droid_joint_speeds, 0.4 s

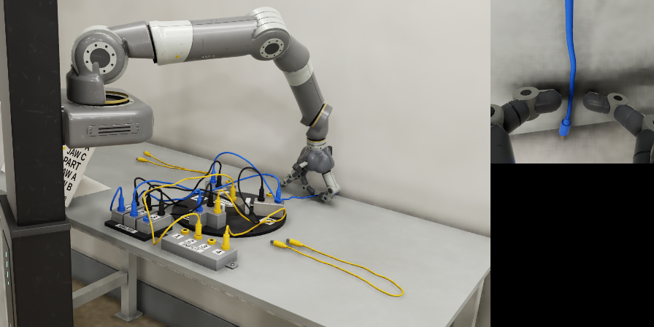R joints 15 77 36 71 138 -42 123, 765 95 10, 19 10 -98, -23 97 5, 22, tips 0 -24 158, 30 121 160, 0 22 160, -30 125 157. Torso joints 881. Base. Camera -276 -1301 636, 46 84 -30, 88 -47 6

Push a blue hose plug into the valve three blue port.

[0.00, 0.00, 0.00, 0.00, 0.00, 0.00, 0.00, 0.92, 0.000, 0.014, -0.001, 0.000, 0.000, 0.000, 0.000, -0.012, 0.000, 0.000, 0.000, 0.000, 0.000, 0.000, 0.000, 0.000]
